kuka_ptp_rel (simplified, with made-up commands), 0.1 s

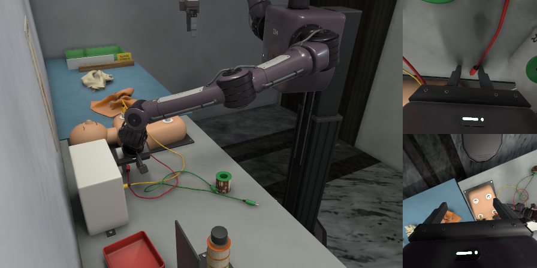R joints -18 146 51 110 -84 55 148, 400 -192 1216, 0 0 -100, 0 100 0, 110. L joints 77 21 -100 40 -52 27 41, 669 139 818, 14 -48 -87, 96 28 0, 40. Torso joints 727. Base. Camera 581 1054 1448, -15 -86 -49, -98 17 1

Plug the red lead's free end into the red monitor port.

L: PTP_REL {A1 -0.01, A2 0.24, A3 0.15, A4 0.51, A5 -0.04, A6 -0.29, A7 0.10}
L: GRIP(0.0)
